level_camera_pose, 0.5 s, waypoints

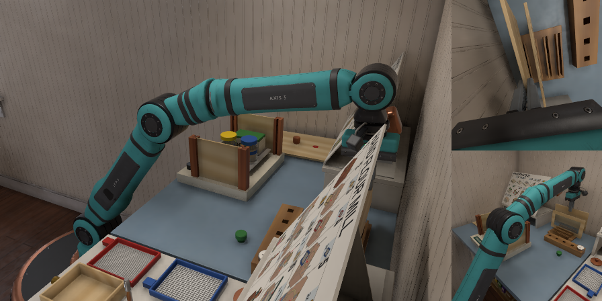R 310 437 716, 6 100 -3, -88 7 46, 4. Base. Camera 616, -1 44 90, 100 2 0
R578609429506600497412507546004 B500500500

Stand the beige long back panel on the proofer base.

R574584433510599495412512546000
